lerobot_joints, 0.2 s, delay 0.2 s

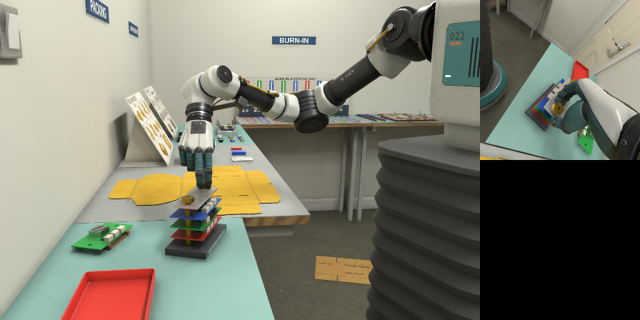R joints 14 53 103 85 -87 -49, 429 -367 930, -1 -1 -100, 42 91 -1, 29, tips 15 24 124, 24 68 126, 6 68 126, -10 43 56, -22 42 51. Torso joints 364. Base. Camera 757 500 1190, -42 -88 -22, -90 43 0
{"j1.pos": 14.0, "j2.pos": 52.8, "j3.pos": 103.4, "j4.pos": 84.7, "j5.pos": -87.5, "j6.pos": -48.9, "grip.pos": 30, "thumb_x.pos": 14.6, "thumb_y.pos": 24.1, "thumb_z.pos": 124.3, "index_x.pos": 23.6, "index_y.pos": 68.0, "index_z.pos": 125.8, "middle_x.pos": 5.9, "middle_y.pos": 68.1, "middle_z.pos": 125.7, "ring_x.pos": -10.1, "ring_y.pos": 43.2, "ring_z.pos": 55.7, "little_x.pos": -22.1, "little_y.pos": 41.6, "little_z.pos": 51.0, "t1.pos": 364.4, "forward.pos": 0.0, "left.pos": 0.0, "turn_left.pos": 0.0}

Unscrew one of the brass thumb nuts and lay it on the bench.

{"j1.pos": -4.7, "j2.pos": 61.6, "j3.pos": 120.2, "j4.pos": 59.5, "j5.pos": -61.6, "j6.pos": 4.3, "grip.pos": 38, "thumb_x.pos": 15.3, "thumb_y.pos": 21.2, "thumb_z.pos": 124.3, "index_x.pos": 23.6, "index_y.pos": 72.9, "index_z.pos": 125.8, "middle_x.pos": 5.9, "middle_y.pos": 72.3, "middle_z.pos": 125.6, "ring_x.pos": -10.0, "ring_y.pos": 40.9, "ring_z.pos": 64.2, "little_x.pos": -21.0, "little_y.pos": 39.4, "little_z.pos": 58.8, "t1.pos": 364.4, "forward.pos": 0.1, "left.pos": 0.0, "turn_left.pos": 0.0}
